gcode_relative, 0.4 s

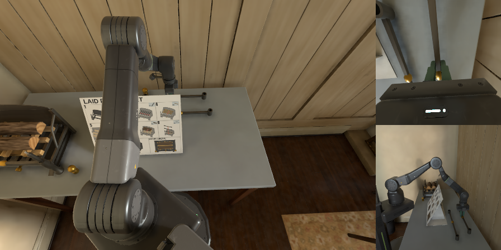R 391 -548 48, 0 0 -100, 65 -76 0, 12. Base. Camera -124 -60 809, 34 -43 -83, -78 -62 0

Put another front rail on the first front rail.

G91 G1 X40.9 Y64.8 Z70.6 A0.0 B0.0 C0.0 S0.0
